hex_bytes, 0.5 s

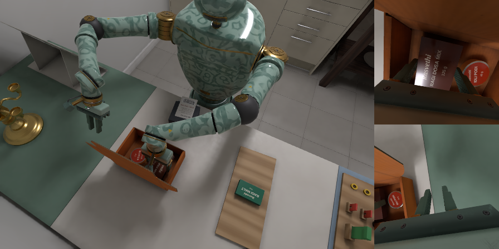R -359 675 346, -19 88 -43, -91 1 42, 26. L -111 767 227, -7 99 -15, -90 1 44, 84. Base. Camera 803, 1 88 47, 100 -1 0

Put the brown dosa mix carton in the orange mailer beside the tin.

800800800800800800C2A7DE7FE8B47F280A7FA1C3800800800
